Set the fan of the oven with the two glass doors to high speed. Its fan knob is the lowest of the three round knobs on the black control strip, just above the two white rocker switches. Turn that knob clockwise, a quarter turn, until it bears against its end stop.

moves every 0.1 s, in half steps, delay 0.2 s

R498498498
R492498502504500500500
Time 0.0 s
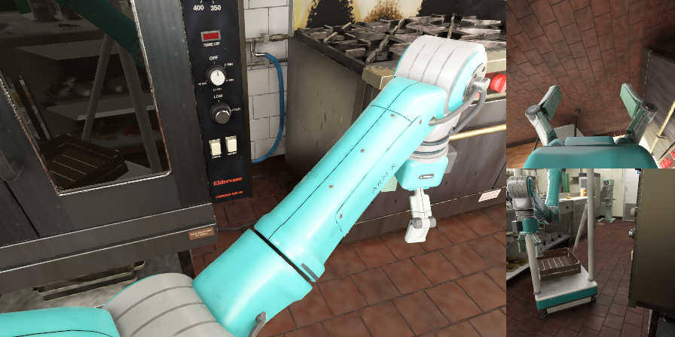C535 R555587342508599508497492600096

R485496511510498501500
R473494521518496503500
R463492528524494505500
R454492533530492506500
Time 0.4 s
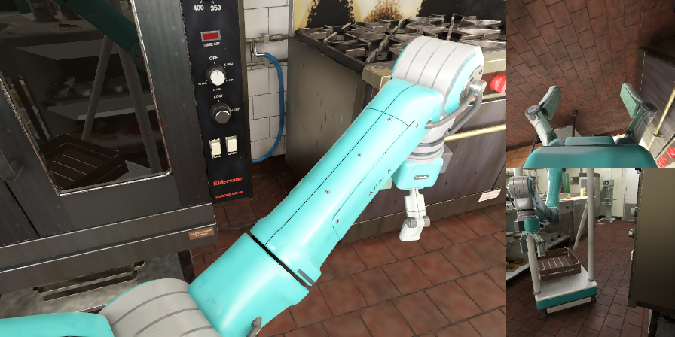C535 R553587344507599513497487599096

R450492537532492506500
R448490537534492506500
R448488537534492506500
R446488537534492508500
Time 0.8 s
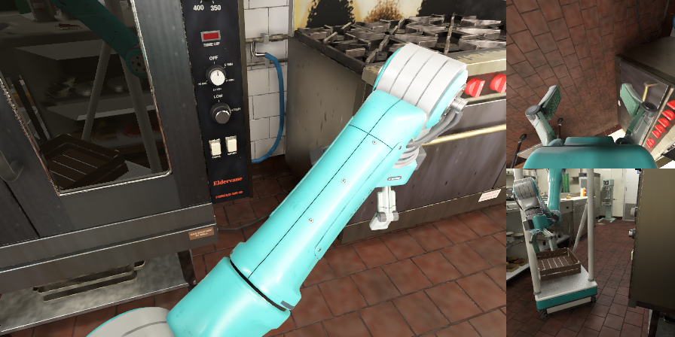C535 R544586352502594535492466594096

R446488537536492508500
R444488537536494508500
R444488535534494508489
R442486535534492508500
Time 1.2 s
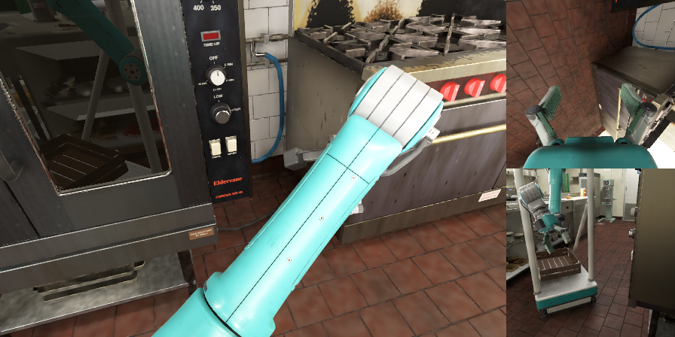C535 R532584360495582557489442581096

R442484535536492508478
R442484535536494508500
R442484533536494508479
R440484531534494508500
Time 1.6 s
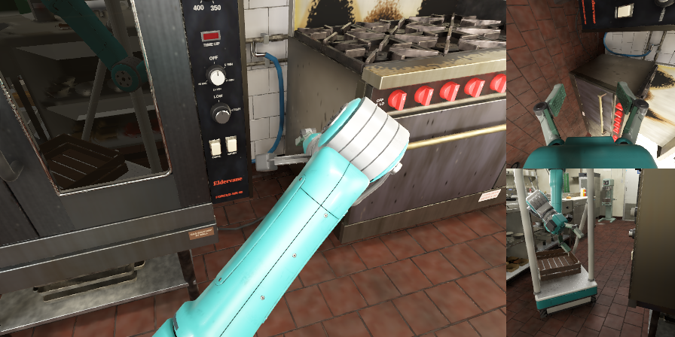C535 R520581368488564576490423563077

R438482531534494506486
R438480533536494506500
R440482533536494508500
R440480533535494510500
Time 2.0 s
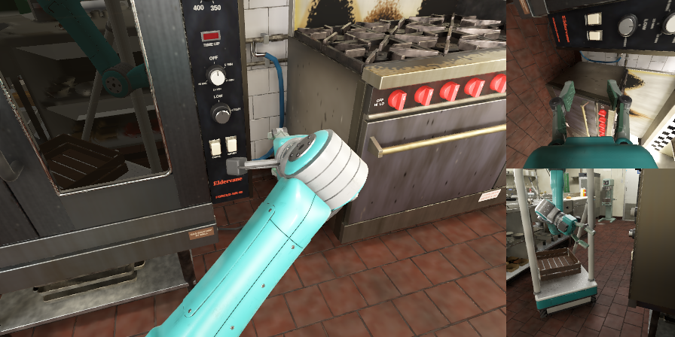C535 R507578376482542589491409541052

R440480535534496508500
R444482535532496508500
R452484533530496506500
R461486526524496505500
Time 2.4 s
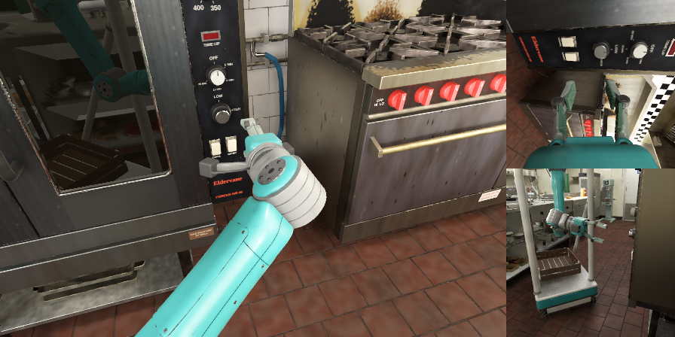C535 R493573385476514596497401514052

R471490520518498505500
R485492511510500503500
R492496502
hold
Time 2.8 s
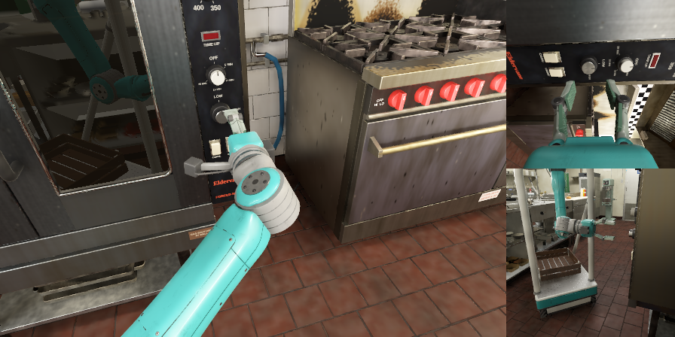C535 R487572390474501597500400501052

hold
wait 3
R500496498
R500494498
hold
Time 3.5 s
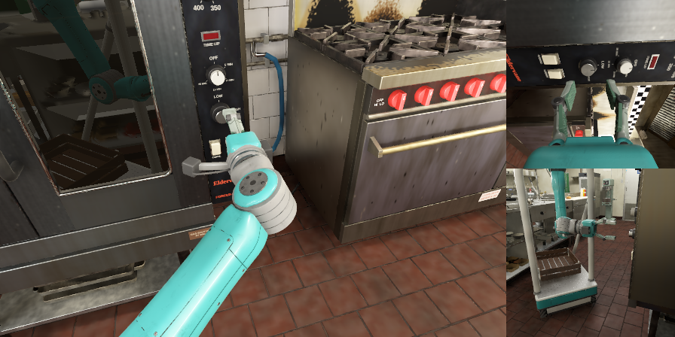C535 R486572390474500597500400500052

hold
R498498500
R493500514
R486502531502498500500
R482504543
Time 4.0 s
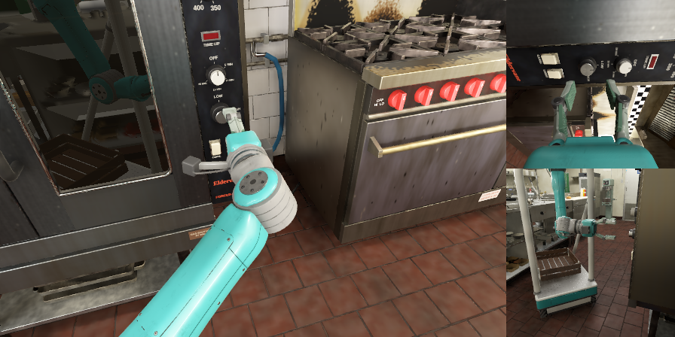C535 R486571390474500597500400500052

R481504549
R482502545
R486498537
R491498527
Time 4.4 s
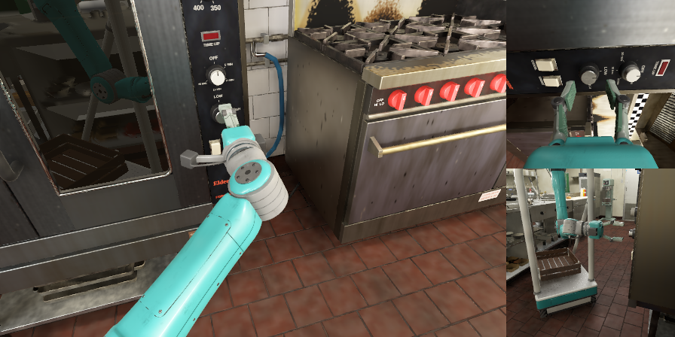C535 R483573399473499596500400499052

R495496516
R496498506
R498498500
R500498498500498500500
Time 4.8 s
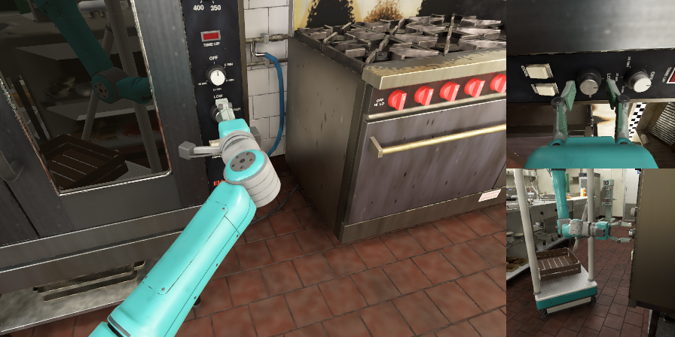C535 R481573406473499596500400499052

R500498498500498500467
hold
hold
hold
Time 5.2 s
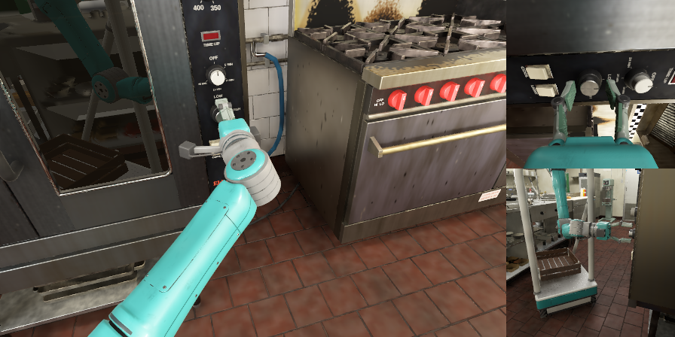C535 R481573406472500596500400500052

hold
hold
hold
hold
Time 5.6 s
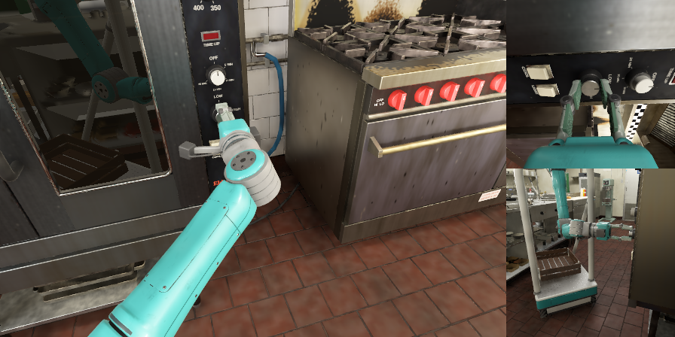C535 R481573406472500596500400500031

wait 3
R500492498
R498490498
hold
hold
R498490498495500522500
R500490498489500547500
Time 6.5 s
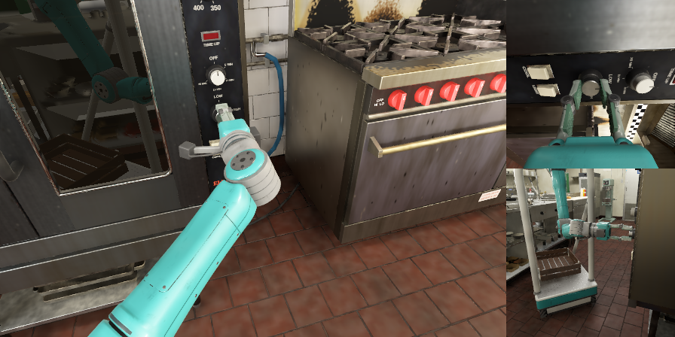C535 R481573406472500596500400500031

R500490498482500569500
R500490498477500585500
R498488498473500596500
R498488498473500602500
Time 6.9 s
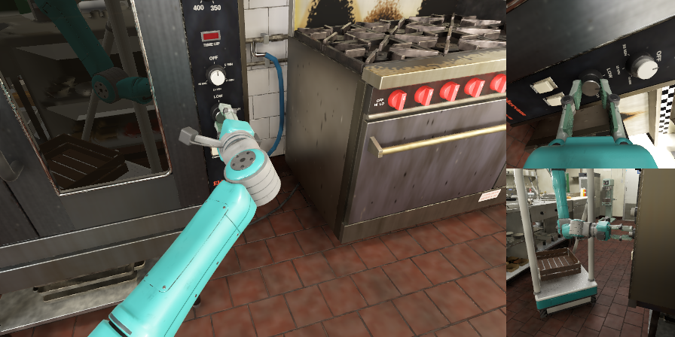C535 R481573406472500596539408511031

R500488498473500600500
R500488498475500593500
R500488498480500577500
R500488498487500559500
